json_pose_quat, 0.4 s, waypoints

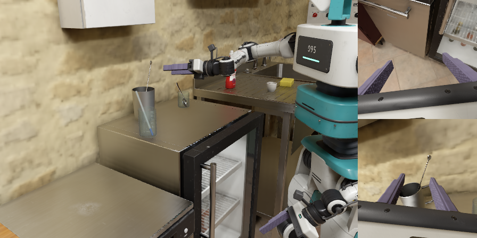R 561 -419 1105, 83 -55 -11, -54 -74 -39, 64. L 314 158 615, 68 -20 -71, -21 -97 8, 128. Camera 714 974 1364, -13 -94 -33, -99 14 -1
{"right": {"position": [0.561, -0.419, 1.105], "rotation": [0.059, 0.655, -0.354, 0.665], "gripper": 0.064}, "left": {"position": [0.314, 0.158, 0.615], "rotation": [0.076, 0.920, -0.084, 0.375], "gripper": 0.128}}

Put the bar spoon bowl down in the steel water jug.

{"done": true}
